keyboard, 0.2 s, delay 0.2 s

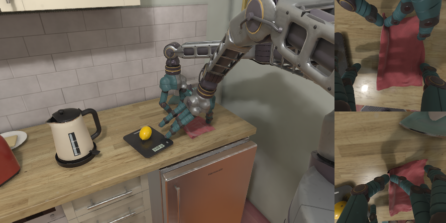R 19 589 1082, 0 100 1, 93 0 36, 0, tips 0 -16 232, 37 124 232, 0 11 235, -37 124 232. L 109 607 954, -22 93 30, 88 6 47, 202, tips 0 120 232, 37 -164 207, 0 -117 234, -37 -164 206. Camera 640, -1 48 88, 100 3 0

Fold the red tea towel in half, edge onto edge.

R> a4 r1 w1
